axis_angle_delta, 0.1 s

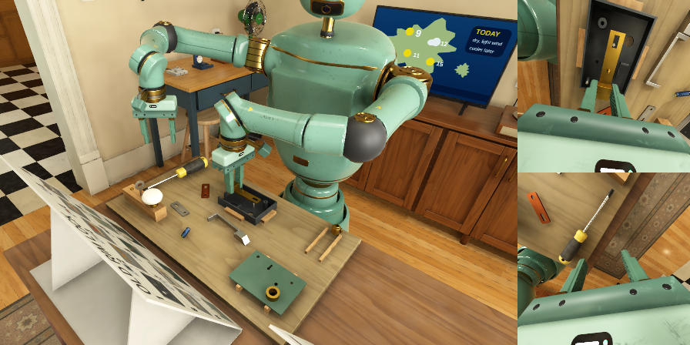R 485 -275 126, 0 0 -100, 70 -71 0, 62. L 444 -27 57, 0 1 -100, 100 -1 0, 23. Base. Camera 938 426 551, -66 -50 -56, -62 78 4

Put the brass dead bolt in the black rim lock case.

right position: 0.0 0.0 0.0
left position: -0.1 0.0 -0.2; rotation: 0.75 0.66 -0.05 0.2; gripper: 0.0
base: 0.0 0.0 0.0
